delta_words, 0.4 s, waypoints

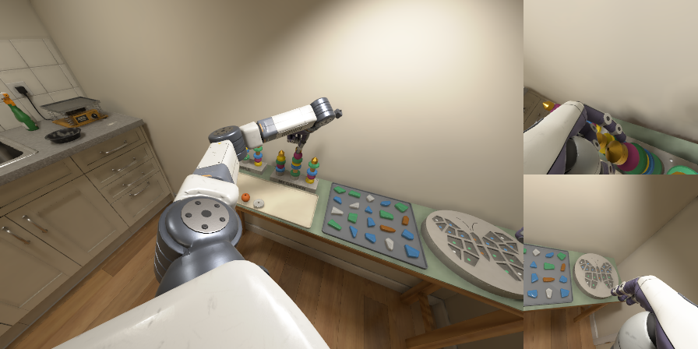R 365 184 138, 0 100 0, 89 0 46, 96, tips 15 -12 123, 21 106 124, 4 106 125, -13 107 122, -28 104 102. L 163 405 670, 0 100 0, 44 0 -90, 6, tips -1 -31 124, 32 -60 126, 7 -45 69, -10 -42 62, -22 -40 56. Base. Head 63 40. Camera 608, 0 64 77, 100 0 0

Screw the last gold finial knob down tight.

R right 0 L right 0 tipaway 0 open 13t519509500i483491500m500500500r500500500l501500499 B500500500 E500500
